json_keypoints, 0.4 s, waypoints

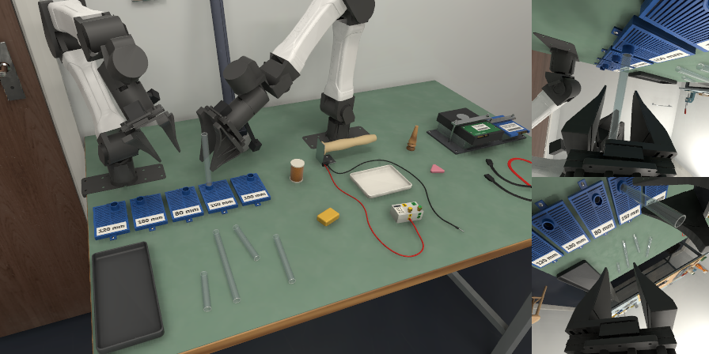R 220 -199 157, 46 31 -83, 4 93 37, 42. L 178 -107 83, 24 -83 -51, 96 27 1, 45. Camera 934 -262 618, -74 29 -60, 35 94 2
{"right": {"points": [164.4, -236.9, 256.7, 218.7, -227.9, 145.7, 220.9, -170.8, 168.5]}, "left": {"points": [149.1, -7.2, 144.0, 208.7, -97.8, 83.4, 146.6, -115.4, 83.0]}}

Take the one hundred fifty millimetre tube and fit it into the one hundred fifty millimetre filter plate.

{"right": {"points": [164.2, -236.6, 256.2, 218.5, -227.6, 145.2, 220.6, -170.5, 168.0]}, "left": {"points": [134.6, 42.7, 184.8, 194.6, -48.2, 124.9, 132.4, -65.9, 124.4]}}
